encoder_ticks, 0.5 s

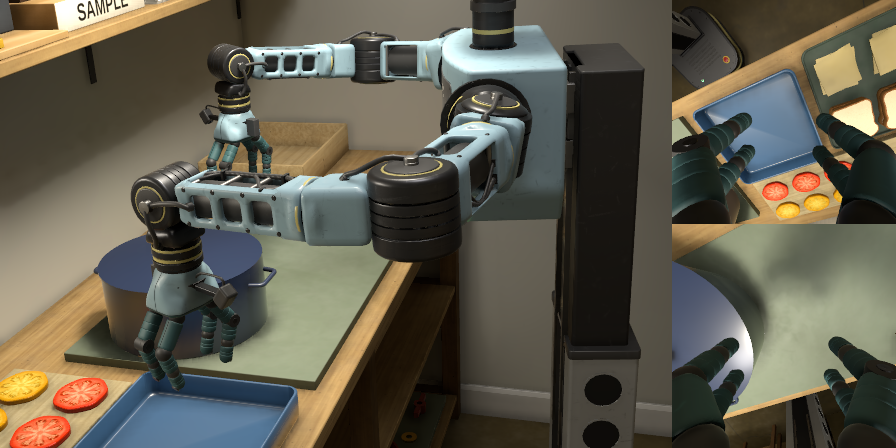R joints 78 53 -72 94 -97 98 -17, 510 -263 227, 1 0 -100, -55 -84 -1, 85, tips 18 -51 131, 19 51 131, -19 50 131, -19 -51 131. L joints 99 77 -102 103 91 -86 -100, 449 388 209, 0 0 -100, 59 81 0, 61, tips 19 38 131, 19 -39 131, -19 -39 131, -19 38 131. Torso joints 800. Base. Camera 142 1362 777, 11 -92 -37, -99 -9 -6
2933,2646,1225,3122,941,3159,1857,85,18,-51,131,19,51,131,-19,50,131,-19,-51,131,3177,2920,889,3219,3088,1065,911,61,19,38,131,19,-39,131,-19,-39,131,-19,38,131,800,0,0,2048

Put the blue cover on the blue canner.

2868,2899,1246,3203,975,3105,1693,85,18,-51,131,19,50,131,-19,50,131,-19,-51,131,3177,2918,889,3217,3088,1065,910,61,19,39,131,19,-39,131,-19,-39,131,-19,38,131,800,0,0,2048
